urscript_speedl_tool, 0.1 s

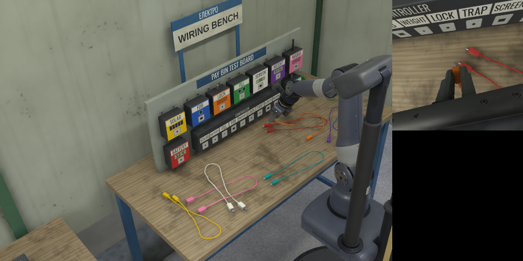R 249 1149 1644, -38 86 32, 63 -1 78, 14. Base. Camera 1242, -5 58 81, 100 8 0

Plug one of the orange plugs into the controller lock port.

speedl(in_tool([0.045, -0.017, 0.070, -0.27, 0.00, 0.54]), a=5)
rq_move(254)
set_base([0.000, 0.000, 0.00])
